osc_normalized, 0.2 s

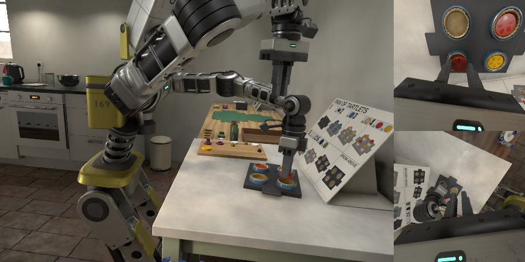R 420 -207 313, 0 0 -100, -89 -45 0, 12. L 507 -104 58, 0 0 -100, 50 87 0, 36. Base. Camera 219 -833 362, 0 97 -25, 100 1 5

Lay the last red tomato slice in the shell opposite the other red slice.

[0.000, 0.000, 0.000, 0.000, 0.000, 0.000, 0.79, 0.005, -0.016, 0.001, 0.000, 0.000, 0.000, 0.37, 0.000, 0.000, 0.000]
